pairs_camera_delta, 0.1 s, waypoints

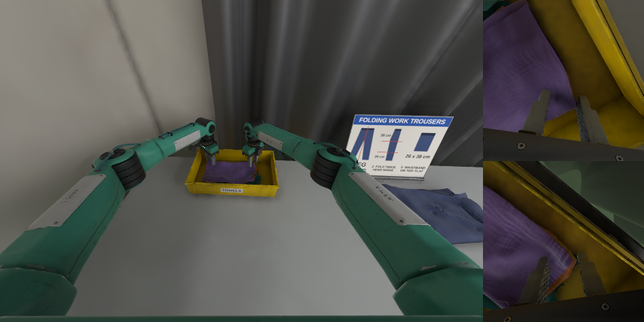R 59 7 864, 0 74 67, 72 -47 51, 34. L -164 1 869, 0 74 67, -69 -49 54, 34. Base. Head 0 42. Camera 629, 0 -74 -67

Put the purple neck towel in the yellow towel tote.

R: position x=+5 y=-8 z=+0 rotation rx=+0.2 ry=+0.0 rz=+0.0 | L: position x=-5 y=-8 z=+0 rotation rx=+0.2 ry=-0.2 rz=+0.3 | base forward=+0 left=+1 turn_left=+0.0 | head pan=-0.3 tilt=+0.0
